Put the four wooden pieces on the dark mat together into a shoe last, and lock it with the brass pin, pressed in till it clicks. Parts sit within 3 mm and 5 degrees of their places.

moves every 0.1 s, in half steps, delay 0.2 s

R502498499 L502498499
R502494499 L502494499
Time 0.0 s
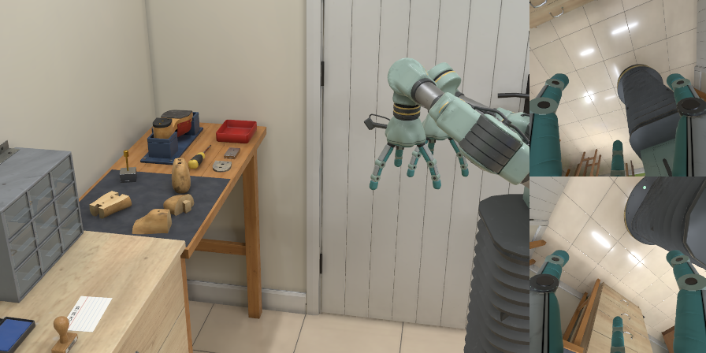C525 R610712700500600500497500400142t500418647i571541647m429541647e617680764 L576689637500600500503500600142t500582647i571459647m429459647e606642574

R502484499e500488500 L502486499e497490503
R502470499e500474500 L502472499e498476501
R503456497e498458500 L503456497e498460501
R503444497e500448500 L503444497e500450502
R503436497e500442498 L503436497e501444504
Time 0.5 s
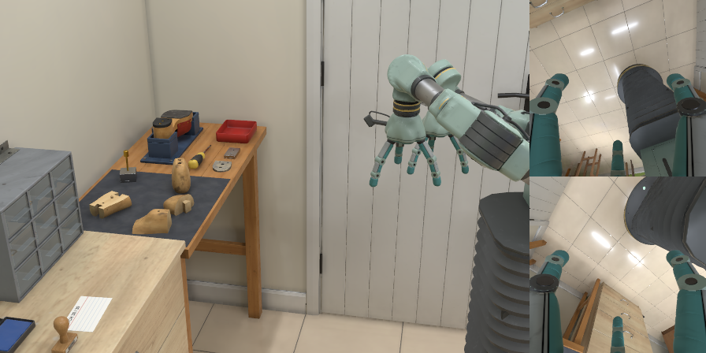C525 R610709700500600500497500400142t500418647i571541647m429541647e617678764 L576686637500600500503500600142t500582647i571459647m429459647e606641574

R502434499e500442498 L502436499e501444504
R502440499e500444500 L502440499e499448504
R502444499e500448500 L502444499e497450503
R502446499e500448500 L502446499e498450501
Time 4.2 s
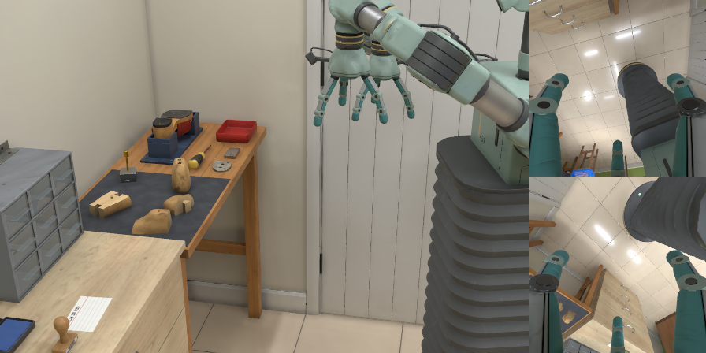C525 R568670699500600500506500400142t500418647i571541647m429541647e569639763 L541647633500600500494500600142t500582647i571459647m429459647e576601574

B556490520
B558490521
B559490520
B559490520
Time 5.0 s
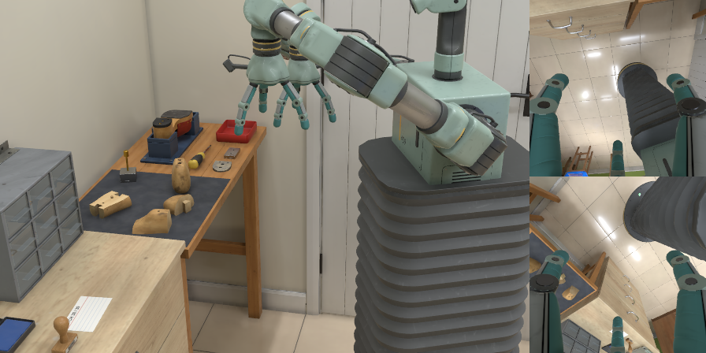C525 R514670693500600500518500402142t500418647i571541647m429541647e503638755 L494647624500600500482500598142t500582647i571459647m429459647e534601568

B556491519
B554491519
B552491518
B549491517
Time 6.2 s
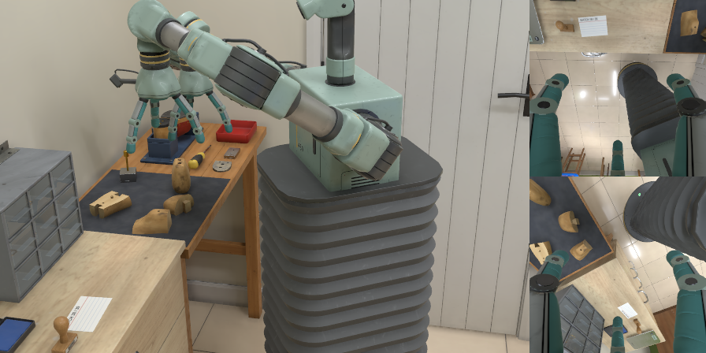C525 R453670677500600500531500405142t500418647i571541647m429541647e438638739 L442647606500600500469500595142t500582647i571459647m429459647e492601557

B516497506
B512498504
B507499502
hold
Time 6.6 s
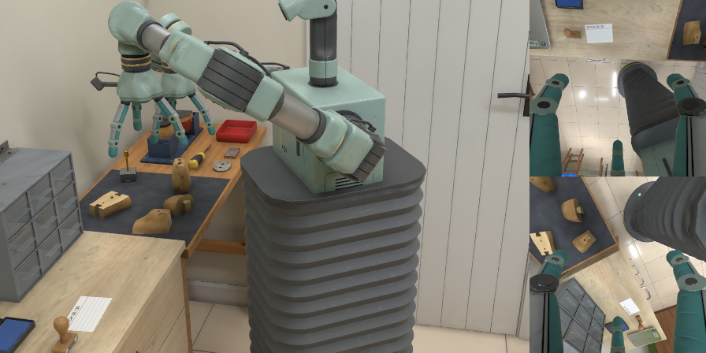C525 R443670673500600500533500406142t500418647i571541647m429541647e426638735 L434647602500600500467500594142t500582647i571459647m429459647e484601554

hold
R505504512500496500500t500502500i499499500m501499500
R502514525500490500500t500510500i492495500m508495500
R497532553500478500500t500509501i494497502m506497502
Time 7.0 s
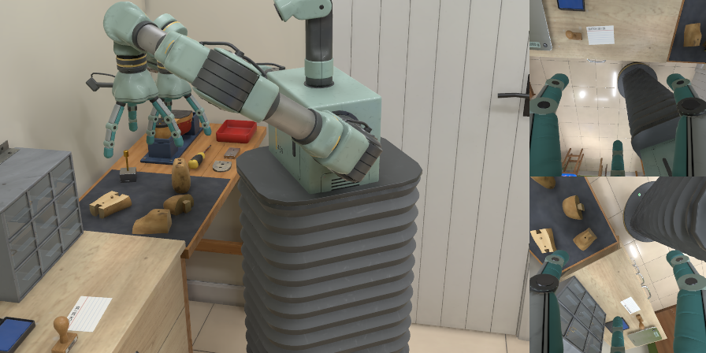C525 R442670673500600500533500406142t500418647i571541647m429541647e425639735 L433647602500600500466500594142t500582647i571459647m429459647e484601554

R495546577500466500500t500519504i475486505m525486505
R497560602500458500500t500501499i497499499m503499499
R500566615500452500500i502501497m498501497
R501570622500450502500t500494497i507504496m493504496
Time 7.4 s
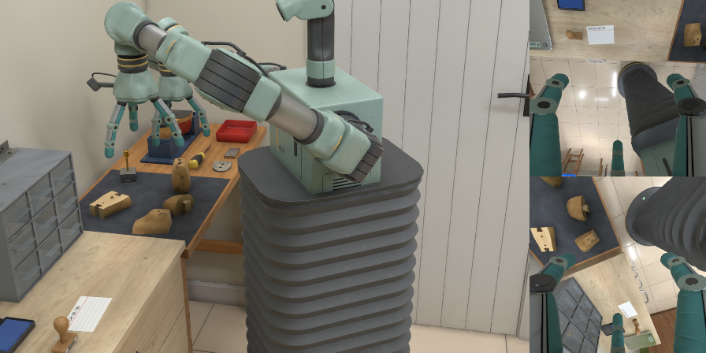C525 R441676682500600500546500411115t500433649i556533650m444532650e432643749 L433648602500600500466500594142t500582647i571459647m429459647e484601554

R499570621501448502500t500501501i498499500m502499500
R499572621502448500500t500522502i472484501m528484501
R497570619502448500500t500501500i501500500m499500500
R497572621502448500500i507504498m493504498
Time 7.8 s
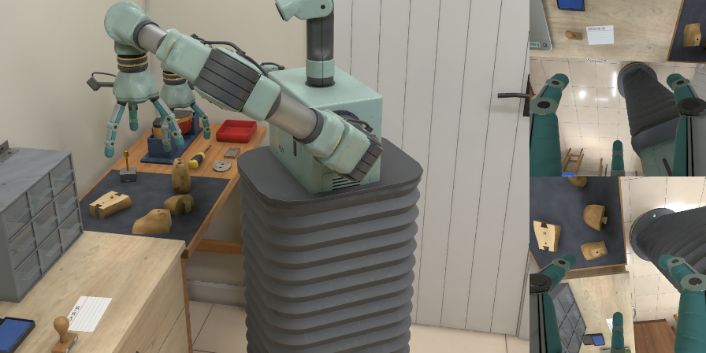C525 R440687701500600499567499426124t500429647i560535647m440535647e447649767 L433647602500600500466500594142t500582647i571459647m429459647e484601554

R497570621501448502500t500489498
R497570621501448502500
R497570621500448502500
R497570621500448500500
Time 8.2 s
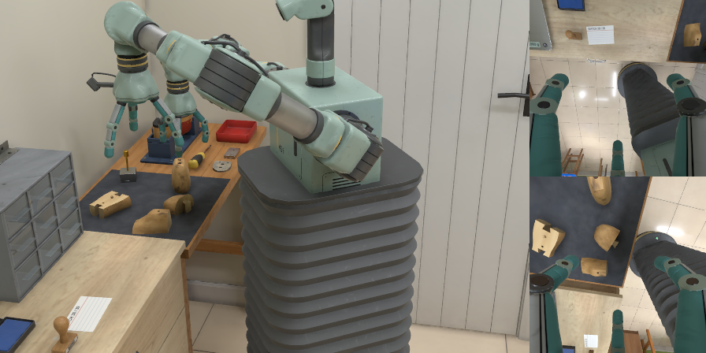C525 R439702724500600500588500453122t500430647i559534647m441534647e477654785 L433647602500600500466500594142t500582647i571459647m429459647e484601554

R497572621502450500500e590494520
R497570621501450502500e575496512
R498568617501450502500
R498560607501454502500
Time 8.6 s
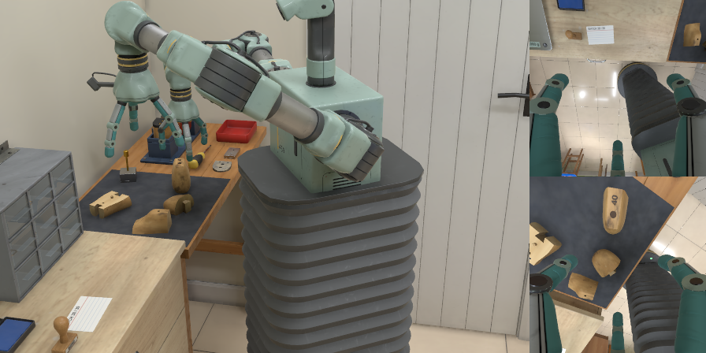C525 R438714745501600500598499481124t500430647i560535646m440535646e494653790 L433647602500600500466500594142t500582647i571459647m429459647e484601554

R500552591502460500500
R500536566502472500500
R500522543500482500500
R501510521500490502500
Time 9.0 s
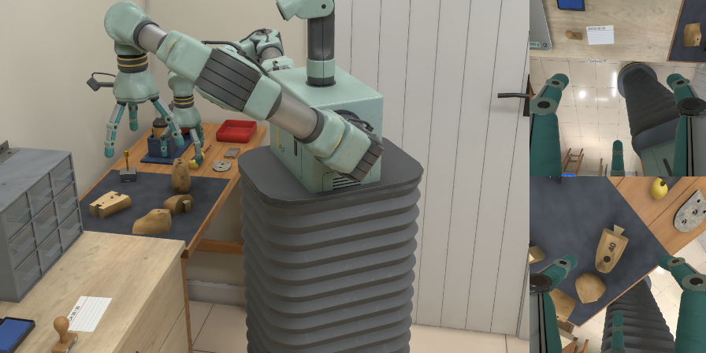C525 R437725763500600500600500508124t500430647i560535646m440535646e500651790 L433647602500600500466500594142t500582647i571459647m429459647e483601554

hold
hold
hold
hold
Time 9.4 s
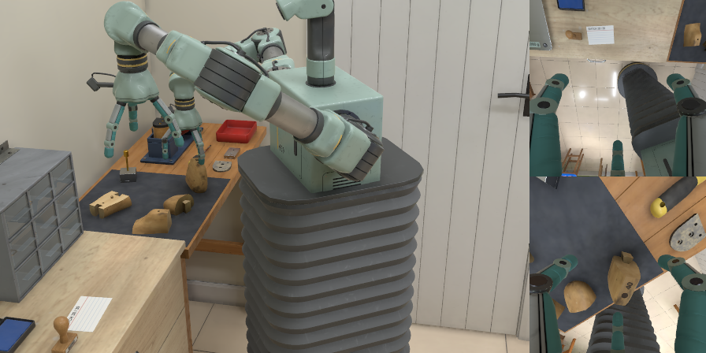C525 R436728768500600500599500514124t500430647i560535646m440535646e501651790 L433647602500600500466500594142t500582647i571459647m429459647e484601554

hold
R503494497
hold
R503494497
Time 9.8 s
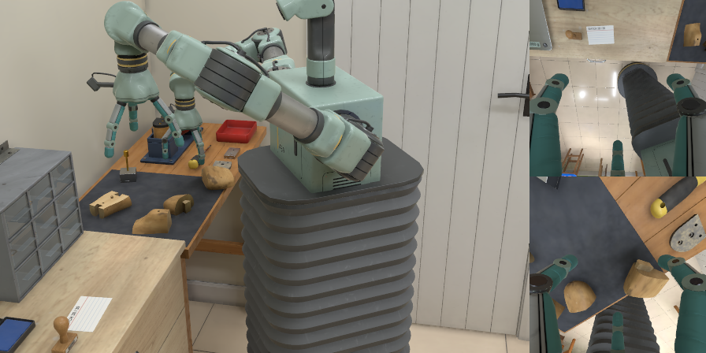C525 R436728768500600500599500514124t500430647i560535646m440535646e501651790 L433647602500600500466500594142t500582647i571459647m429459647e484601554

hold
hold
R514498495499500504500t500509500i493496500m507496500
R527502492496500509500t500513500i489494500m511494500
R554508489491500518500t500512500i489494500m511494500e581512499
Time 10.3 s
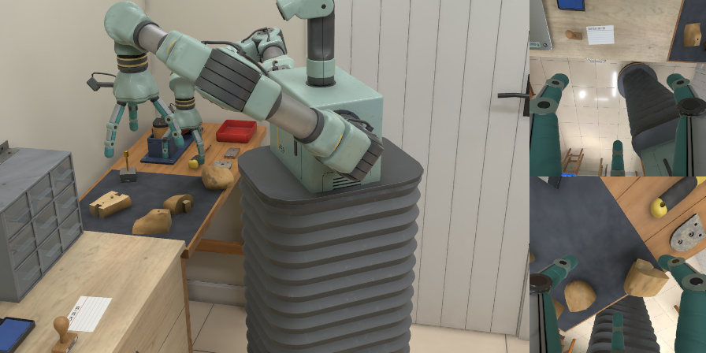C525 R436727767500600500599500514124t500430647i560535646m440535646e502651790 L433647602500600500466500594142t500582647i571459647m429459647e484601554

R576514484487500526500i489494500m511494500
R598520479484498533500t500503500i489494500m511494500
R607522475482498539500t500503500i489494500m511494500
R612524474480498540500t500506500i496497500m504497500e691540444 Le495500503
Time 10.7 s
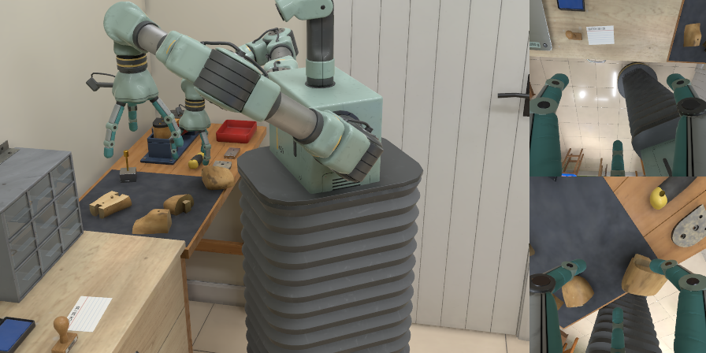C525 R443729766491600496599509514098t500443647i549528646m451528646e513652790 L433648602500600500466500594142t500582647i571459647m429459647e484602554

R608526471480498540500t500508500i496497500m504497500e683534428
R593526474481498536500t500509500i497498500m503498500e645512429
R576528476484498533500t500500499i498499500m502499500e595458447
R560532482484498531500t500512498i483490496m517490496e542432471
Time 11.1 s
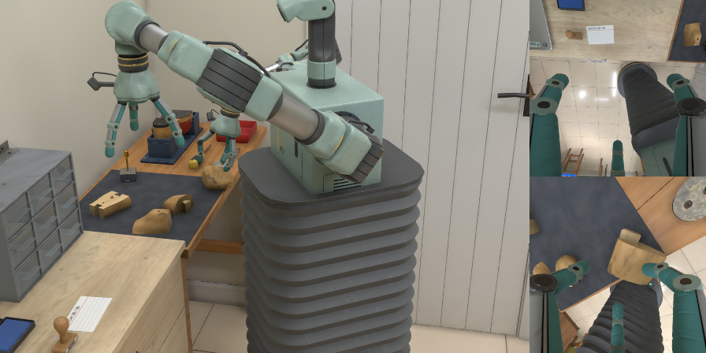C525 R461733762469594485594533513080t500449647i540523646m460523646e545657783 L434647602500600500466500594142t500582647i571459647m429459647e484602554

R547536487485498529500t500502500i498499500m502499500e517436488
R535540490484500531500t500516498i484491496m516491496e510474492
R524544494486500530500t500499501i507504502m493504502e507512496
R515544498489500526500e509534496
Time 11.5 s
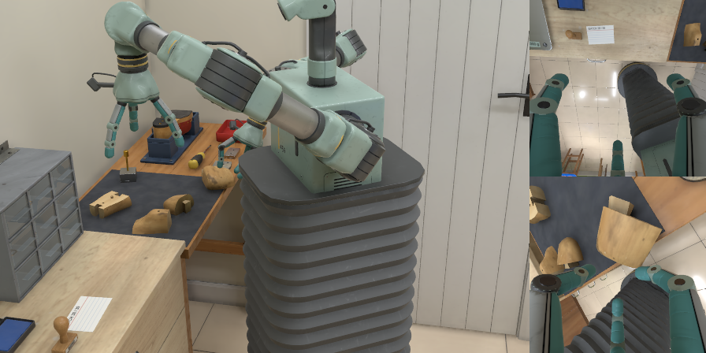C525 R472740757451583473584553509060t500458646i531518645m469518645e558648775 L433648602500600500466500594142t500582647i571459647m429459647e483601554

R507542498490500522500e506548500
R500536498493500519500e502544500
R497528497494500515500e495538503
R497516497e495522503
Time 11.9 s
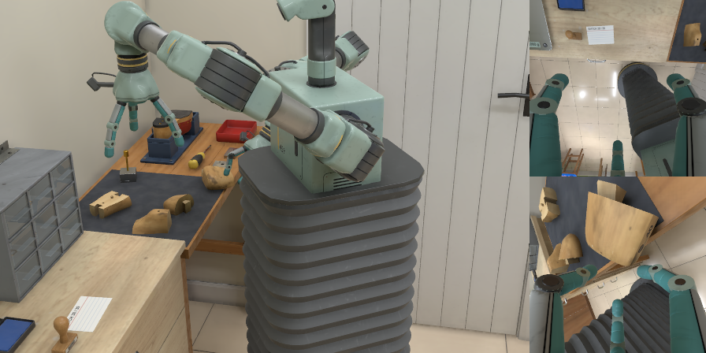C525 R475746757440574469576564505066t500458647i535520647m465520647e560653775 L433647602500600500466500594142t500582647i571459647m429459647e483602554

R499506498499500506500e498512501
Re500502500
hold
hold
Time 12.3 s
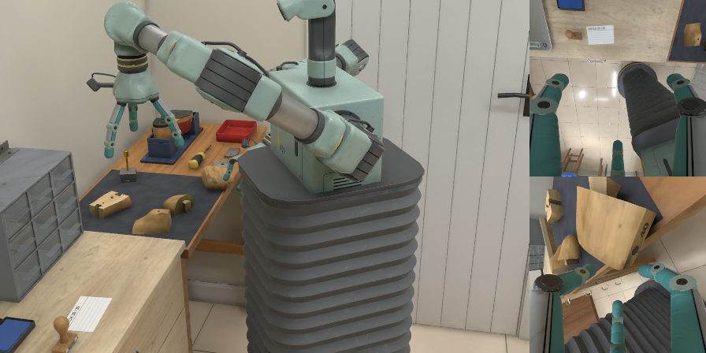C525 R474750756435569467572569503069t500457647i537521647m463521647e560658775 L433648602500600500466500594142t500582647i571459647m429459647e483602554

R497498497
R489498495498498500500
R479498493
R477498492
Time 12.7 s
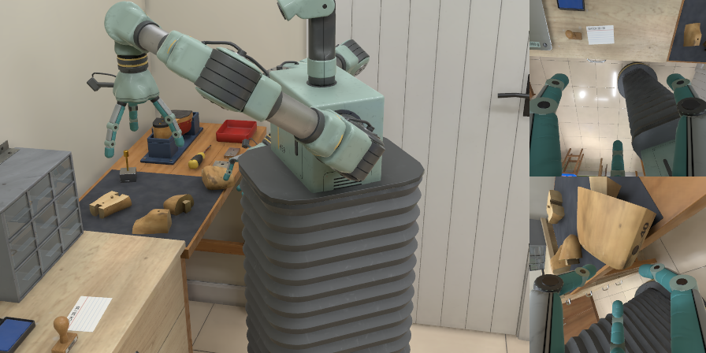C525 R473750756435568467571570503069t500457647i537521647m463521647e559658775 L433647602500600500466500594142t500582647i571459647m429459647e483601554

R479492493499500498500
R485486494497500497500
R490480498495502495500
R494476500494502492500
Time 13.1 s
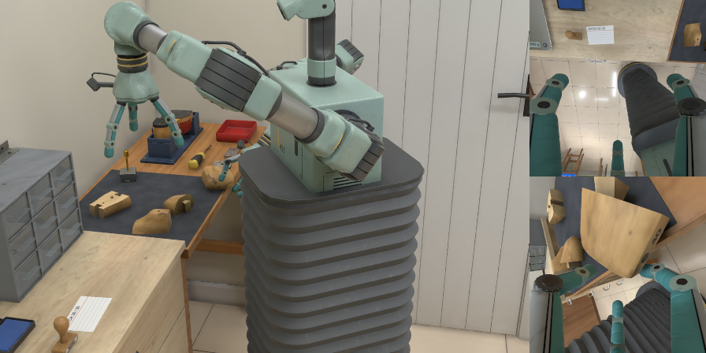C525 R470750755435568466572570503069t500457647i537521647m463521647e556658777 L433647602500600500466500594142t500582647i571459647m429459647e483601554

R496472501492504490500
R494470500490508489500
R490470500489512487500
R485470501489516487500
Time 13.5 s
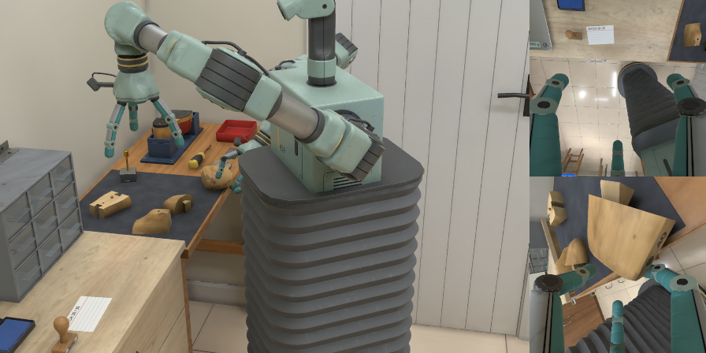C525 R468747755438570464575566499069t500457647i537522647m463521647e551653780 L433647602500600500466500594142t500582647i571459647m429459647e483601554

R481472503490520483500i501499499
R476474504490524481500
R474476506491526479500
R472480503493528478500
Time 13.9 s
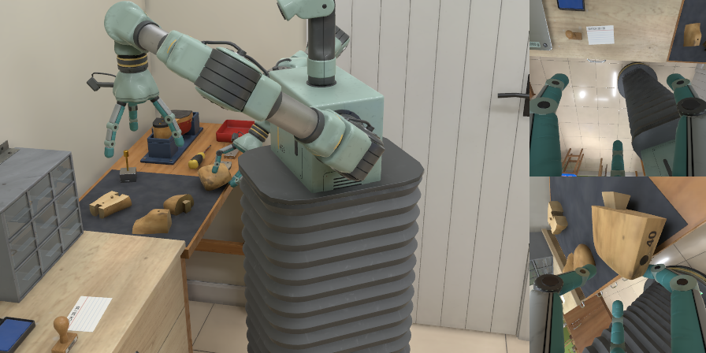C525 R465742756441573465580558487070t500457647i537522647m463521647e542643783 L433647602500600500466500594142t500582647i571459647m429459647e483601554

R474482504496528476500
R477484501498528477500i500498500
R481486501499524481500
R486490499499518485500
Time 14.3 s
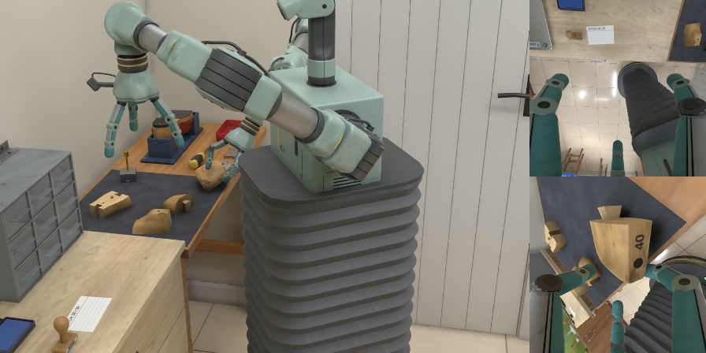C525 R461740757446579470584547473070t500457647i538522646m463521647e532636785 L433647602500600500466500594142t500582647i571459647m429459647e483601554

R490492500500512490500i499498501
R496494499500508492500
R498496500i498499501
Ri498499500
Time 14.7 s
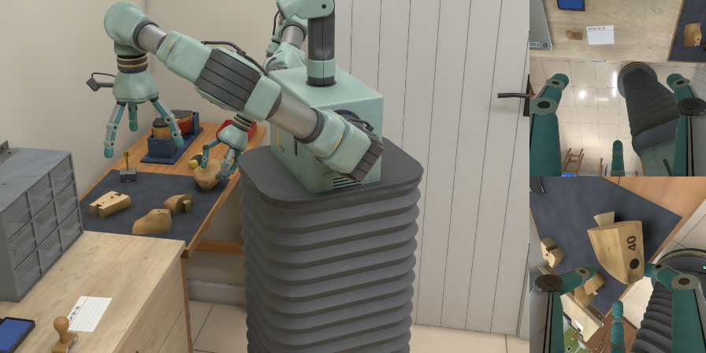C525 R458738757452584476584538462070t500457647i538521647m463521647e520628786 L433647602500600500466500594142t500582647i571459647m429459647e483601554

hold
hold
Ri499500499
hold
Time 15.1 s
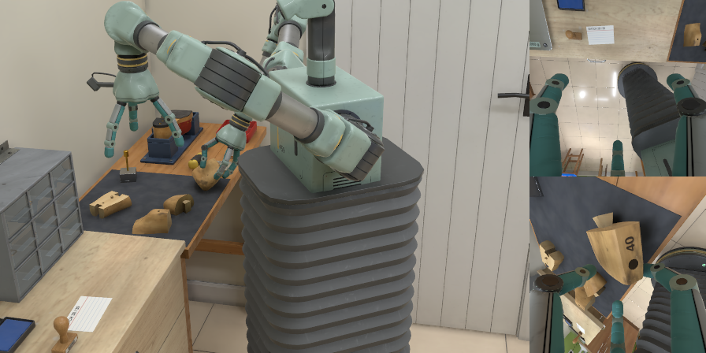C525 R457738757453585477584536461069t500457647i537521647m463521647e518628786 L433647602500600500466500594142t500582647i571459647m429459647e483601554

R502496499
R500496498500502498500
R499494498501502494500
R495492497503504488500
R488492497504506484500
R484492496505510481500
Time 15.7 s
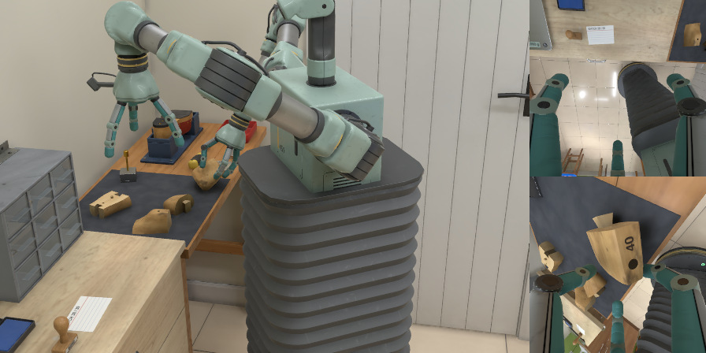C525 R457738757455586478585534460069t500457647i537521646m463521647e515626786 L433647602500600500466500594142t500582647i571459647m429459647e483601554

R480492497503516478500
R480490499504520476500
R477490501504524476500
R477490501506526477500
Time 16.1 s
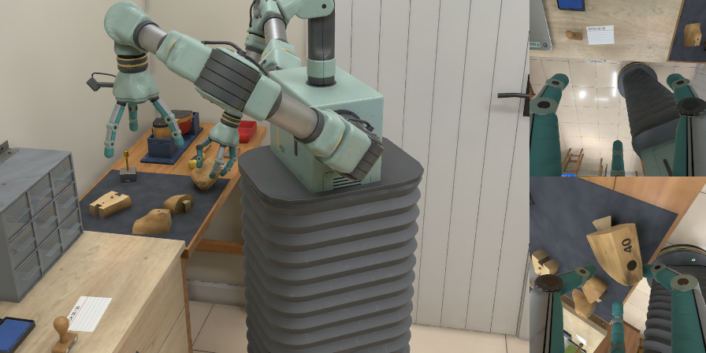C525 R454737757463591483586526455069t500457647i537521646m463521647e504620784 L433647602500600500466500594142t500582647i571459647m429459647e483601554

R477490501506526475500i500500501
R475492500509522473500
R476494498509518471500
R475496494512510470500
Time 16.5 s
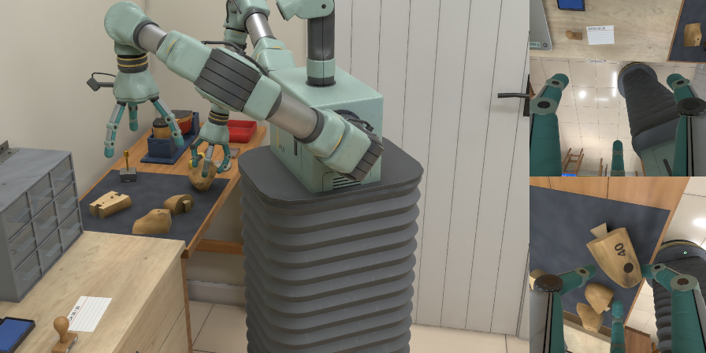C525 R450736758477597491580514442069t500457647i537522647m463521647e481611775 L433647602500600500466500594142t500582647i571459647m429459647e483601554

R475496492512506468500
R476498488512502468500
R476502488510500467500
R476504488511500466500
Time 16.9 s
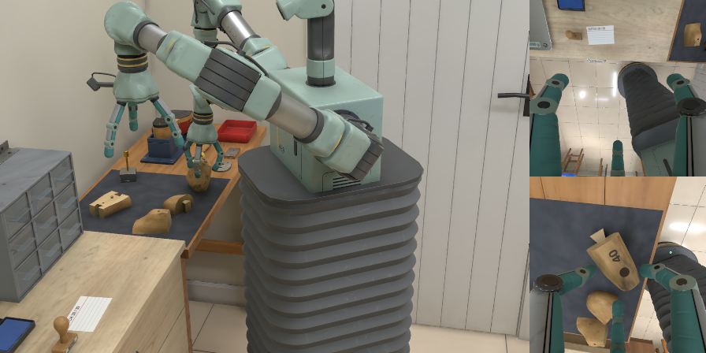C525 R445736757495600499579503438069t500457647i537521647m463521647e457607758 L433647602500600500466500594142t500582647i571459647m429459647e483601554

R480506489510500469500
R484506488509500473500e414534390
R490504489507500479500e455526441
R493502494506500483500e478518474
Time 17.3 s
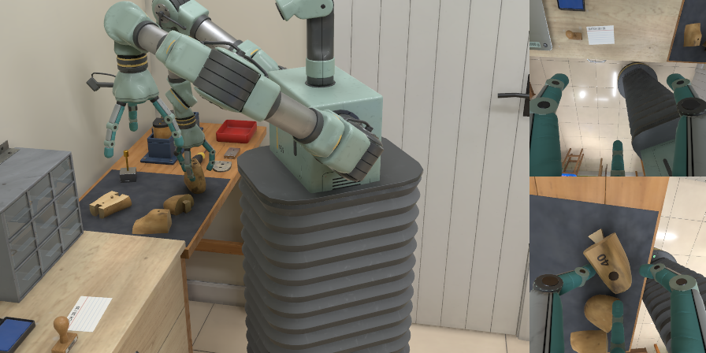C525 R441737755514599505578492438069t500457647i537521647m463521647e436610734 L433648602500600500466500594142t500582647i571459647m429459647e484601554

R493500496506500485500e486514488
R492502498506500485500t500494500i506503500m494503500e488514491
R494500499505500489500t500486500i513507500m487508500e488514489
R496496499t500478500i519511500m481511500
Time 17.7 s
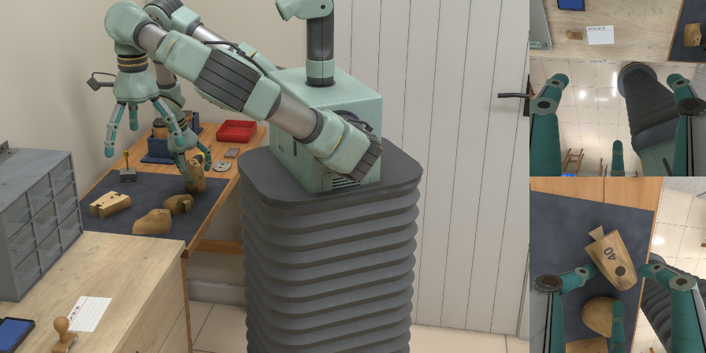C525 R440738754523597508577487438070t500457647i537521647m463521647e433612731 L433647602500600500466500594142t500582647i571459647m429459647e484601554

R498484500501500502500t500479499i519511499m481511499
R502474500498500508500t500486499
R506464501495500513500m493504499
R509460504492496517500t500498500
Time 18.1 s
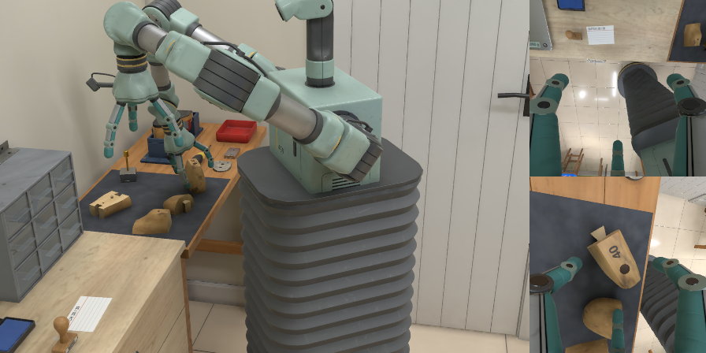C525 R439737754526596510577486438115t500434647i556533647m444533647e433613730 L433648602500600500466500594142t500582647i571459647m429459647e484601554

R511462507491486520500
R514466512491476520500
R515470516490468522500
R516474518489464520500
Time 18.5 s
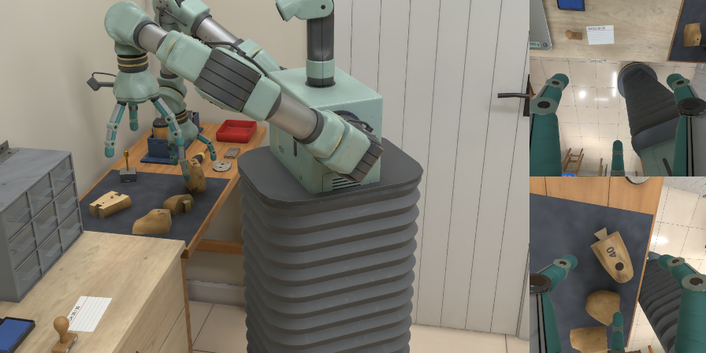C525 R440731755516599506581491442124t500430646i560535646m439535646e440606735 L433647602500600500466500594142t500582647i571459647m429459647e484601554

R518482519489462518500
R517488516493460511500
R515492514496458507500
R511492513500456502500
